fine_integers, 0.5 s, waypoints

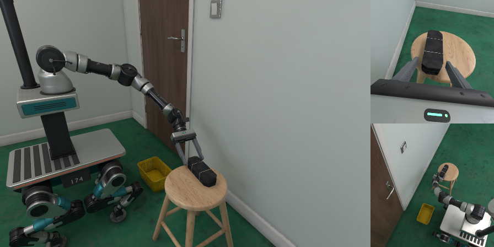R 512 -495 488, -9 -82 -57, -99 11 1, 87. Camera -41 -1198 1120, 52 74 -43, 82 -57 2
51155,-49458,48830,15399,-17068,7977,8658

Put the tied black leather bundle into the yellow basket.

51083,-50417,47647,15493,-17091,8065,8658
